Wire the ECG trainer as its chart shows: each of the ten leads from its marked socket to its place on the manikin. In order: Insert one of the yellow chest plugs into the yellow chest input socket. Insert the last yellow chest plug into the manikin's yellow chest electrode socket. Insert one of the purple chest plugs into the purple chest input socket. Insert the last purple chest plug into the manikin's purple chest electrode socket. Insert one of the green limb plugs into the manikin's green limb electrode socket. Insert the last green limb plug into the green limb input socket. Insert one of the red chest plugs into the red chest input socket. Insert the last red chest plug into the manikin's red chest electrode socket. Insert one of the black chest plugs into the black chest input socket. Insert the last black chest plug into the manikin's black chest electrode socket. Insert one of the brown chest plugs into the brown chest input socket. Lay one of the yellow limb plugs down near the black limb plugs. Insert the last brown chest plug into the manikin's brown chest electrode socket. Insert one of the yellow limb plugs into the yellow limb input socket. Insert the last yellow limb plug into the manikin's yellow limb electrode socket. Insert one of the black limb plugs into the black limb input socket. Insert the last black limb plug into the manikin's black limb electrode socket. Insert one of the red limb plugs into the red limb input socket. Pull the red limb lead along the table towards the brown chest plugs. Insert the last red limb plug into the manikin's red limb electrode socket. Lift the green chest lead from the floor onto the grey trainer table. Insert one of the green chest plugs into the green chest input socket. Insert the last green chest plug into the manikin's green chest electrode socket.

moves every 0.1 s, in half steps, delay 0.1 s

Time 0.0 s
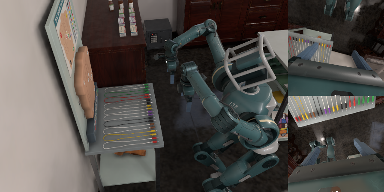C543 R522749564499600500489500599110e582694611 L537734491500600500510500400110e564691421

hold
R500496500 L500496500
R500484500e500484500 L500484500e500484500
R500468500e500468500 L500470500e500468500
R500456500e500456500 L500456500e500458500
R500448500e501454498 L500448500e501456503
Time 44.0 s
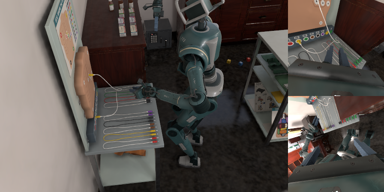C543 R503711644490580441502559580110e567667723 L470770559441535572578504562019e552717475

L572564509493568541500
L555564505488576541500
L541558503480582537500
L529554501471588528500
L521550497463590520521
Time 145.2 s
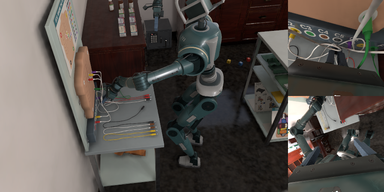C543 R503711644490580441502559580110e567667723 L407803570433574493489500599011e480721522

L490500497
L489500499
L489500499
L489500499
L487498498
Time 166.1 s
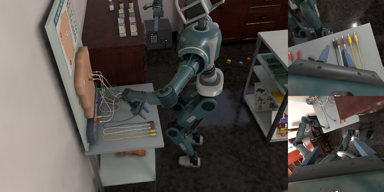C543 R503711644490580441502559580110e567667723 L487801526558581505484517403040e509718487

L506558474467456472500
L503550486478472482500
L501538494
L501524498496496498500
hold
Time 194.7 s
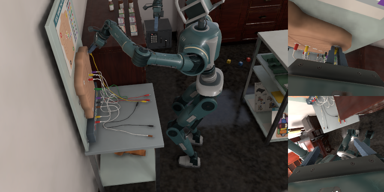C543 R503711644490580441502559580110e567667723 L400714589432573494491500600011e481688531

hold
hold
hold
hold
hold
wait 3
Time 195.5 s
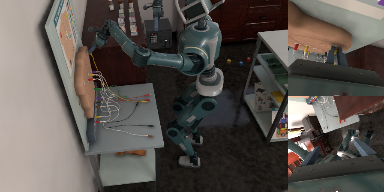C543 R503711644490580441502559580110e567667723 L400714589432573494491500600011e481688531

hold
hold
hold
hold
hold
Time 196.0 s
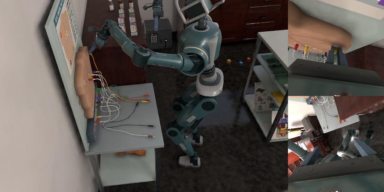C543 R503711644490580441502559580110e567667723 L400714589432573494491500600011e481688531

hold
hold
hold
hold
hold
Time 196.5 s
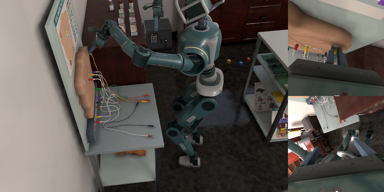C543 R503711644490580441502559580110e567667723 L400714589432573494491500600011e481688531

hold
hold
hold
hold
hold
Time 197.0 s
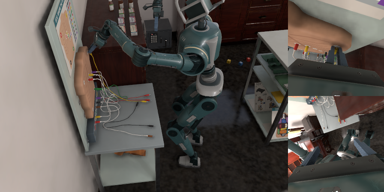C543 R503711644490580441502559580110e567667723 L400714589432573494491500600011e481688531

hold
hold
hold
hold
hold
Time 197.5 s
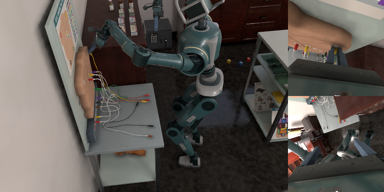C543 R503711644490580441502559580110e567667723 L400714589432573494491500600011e481688531

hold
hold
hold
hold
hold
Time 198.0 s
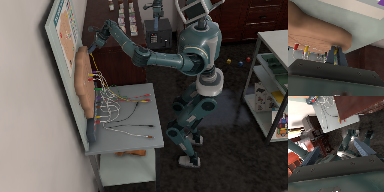C543 R503711644490580441502559580110e567667723 L400714589432573494491500600011e481688531

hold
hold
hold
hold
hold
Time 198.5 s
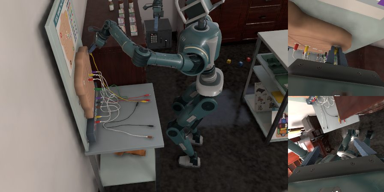C543 R503711644490580441502559580110e567667723 L400714589432573494491500600011e481688531

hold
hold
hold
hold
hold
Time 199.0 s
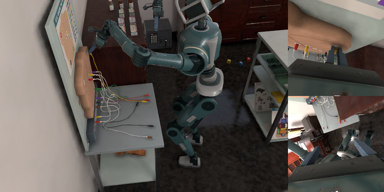C543 R503711644490580441502559580110e567667723 L400714589432573494491500600011e481688531

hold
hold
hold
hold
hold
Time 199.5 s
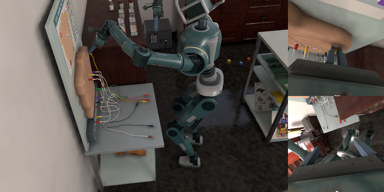C543 R503711644490580441502559580110e567667723 L400714589432573494491500600011e481688531

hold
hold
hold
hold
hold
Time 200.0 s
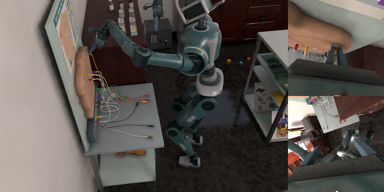C543 R503711644490580441502559580110e567667723 L400714589432573494491500600011e481688531

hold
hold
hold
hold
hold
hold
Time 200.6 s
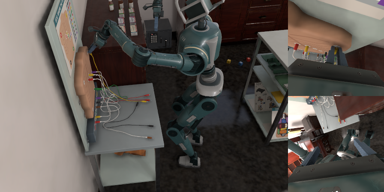C543 R503711644490580441502559580110e567667723 L400714589432573494491500600011e481688531

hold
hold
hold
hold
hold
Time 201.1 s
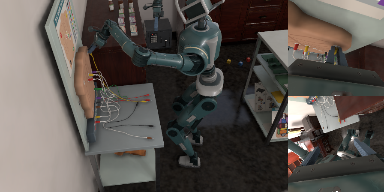C543 R503711644490580441502559580110e567667723 L400714589432573494491500600011e481688531

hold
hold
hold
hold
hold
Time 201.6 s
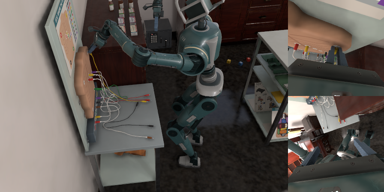C543 R503711644490580441502559580110e567667723 L400714589432573494491500600011e481688531

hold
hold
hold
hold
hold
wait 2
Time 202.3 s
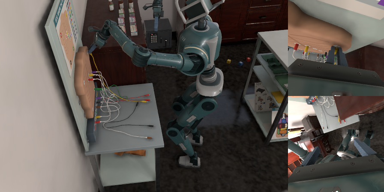C543 R503711644490580441502559580110e567667723 L400714589432573494491500600011e481688531

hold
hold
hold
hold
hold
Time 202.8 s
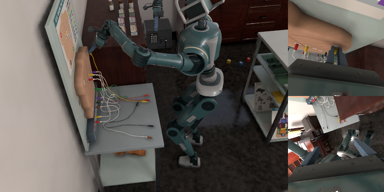C543 R503711644490580441502559580110e567667723 L400714589432573494491500600011e481688531

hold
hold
L502500501
L510500503
L521498502e508490488
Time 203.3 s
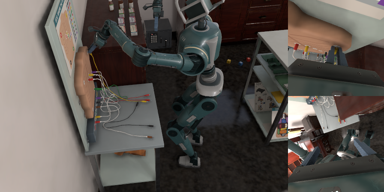C543 R503711644490580441502559580110e567667723 L401715589432573494491500600011e481688531

L538494503
L555494505
L588496508
L620502510503500499500
L631518505509492496500e521490461
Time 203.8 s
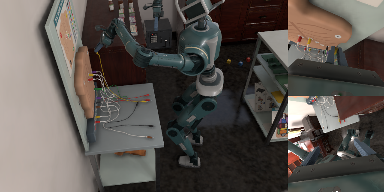C543 R503711644490580441502559580110e567667723 L416713590432573494491499600011e485685524

L630538500514482489500e519494467
L618560492526468484500
L605576483537456480500
L591588474542446478500
L578590469541440476500
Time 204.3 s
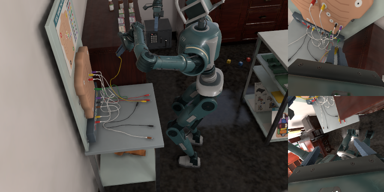C543 R503711644490580441502559580110e567667723 L450729587442582495460477589011e488689515

L567592469541436476500
L559590467538434478500e512538463
L556592463536432478500
L553594461534428477500
L549594460529426477500
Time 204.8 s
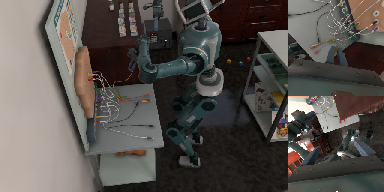C543 R503711644490580441502559580110e567667723 L464750578461592496417467545011e491701504

L546594458527424478500
L542590461524422478500
L540590460520420478500
L536590460516422477500e529534470
L534588459513420478500e529528472
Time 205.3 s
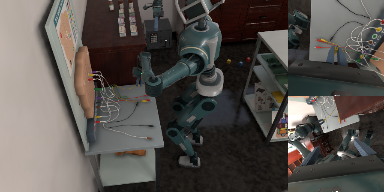C543 R503711644490580441502559580110e567667723 L476775568483598496405483472011e498713495

L531588460509418478500
L528588462505418476500
L523588462501416476500
L518586464498418477500
L512580472495428479500
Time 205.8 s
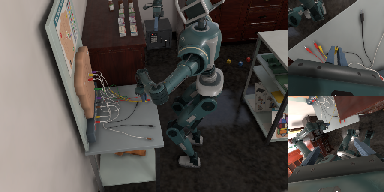C543 R503711644490580441502559580110e567667723 L483798558507600497449501414011e503721491

L504570479495440484500
L495560487495456488500e486518515
L491550491495470493500e483512516
L490534497497486496500
L489522499498496499515
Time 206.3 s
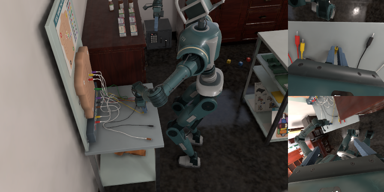C543 R503711644490580441502559580110e567667723 L483814554520598498491500400012e500725494

L491514500
hold
hold
hold
hold
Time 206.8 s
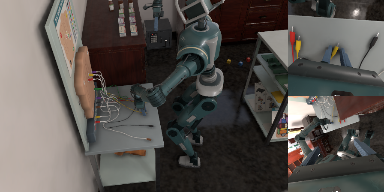C543 R503711644490580441502559580110e567667723 L482817554520598498491500400026e499726495

hold
hold
hold
hold
hold
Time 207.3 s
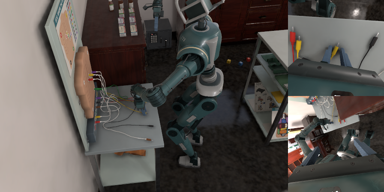C543 R503711644490580441502559580110e567667723 L482817554520598498491500400026e499726495

hold
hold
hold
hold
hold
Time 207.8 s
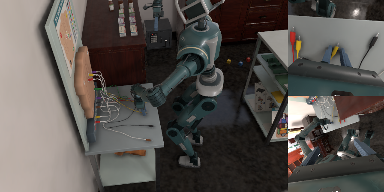C543 R503711644490580441502559580110e567667723 L482817554520598498491500400026e499726495

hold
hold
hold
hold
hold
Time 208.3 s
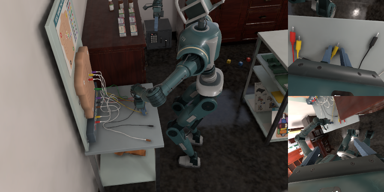C543 R503711644490580441502559580110e567667723 L482817554520598498491500400026e499726495

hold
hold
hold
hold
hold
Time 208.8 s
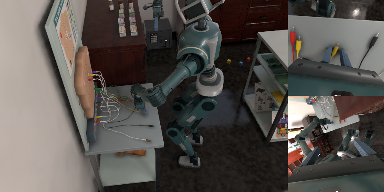C543 R503711644490580441502559580110e567667723 L482817554520598498491500400026e499726495

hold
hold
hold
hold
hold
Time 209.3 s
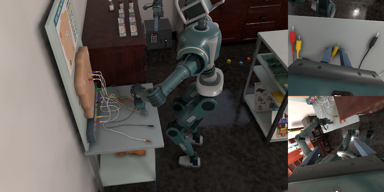C543 R503711644490580441502559580110e567667723 L482817554520598498491500400026e499726495

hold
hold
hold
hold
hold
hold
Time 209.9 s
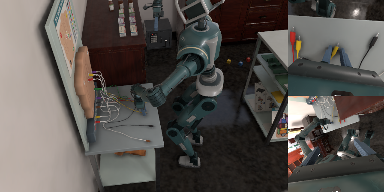C543 R503711644490580441502559580110e567667723 L482817554520598498491500400026e499726495

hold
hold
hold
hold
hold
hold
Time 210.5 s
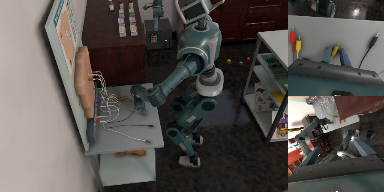C543 R503711644490580441502559580110e567667723 L482817554520598498491500400026e499726495

L500482500
L500466496501500498514
L502456474501500494500
L502456447498504486500
L501462413495506478500
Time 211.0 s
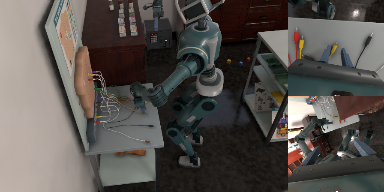C543 R503711644490580441502559580110e567667723 L482809550523597498491500400040e503722491

L501474386494508468500
L501486373494508463500
L501494371493510461500
L501504371493510461500e496500503
L501510373494508463500e486506511
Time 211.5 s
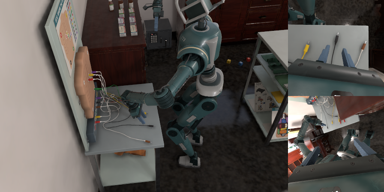C543 R503711644490580441502559580110e567667723 L482805516554584490482499402040e508721488

L500518388495506470500e479514516
L502528407496506476500e474520521
L500530442496504485500
L499526470
L499516488498502499500
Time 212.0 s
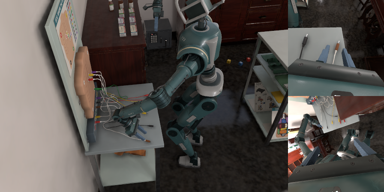C543 R503711644490580441502559580110e567667723 L482810497568572486479501402040e503725492

hold
L500502500
hold
hold
hold
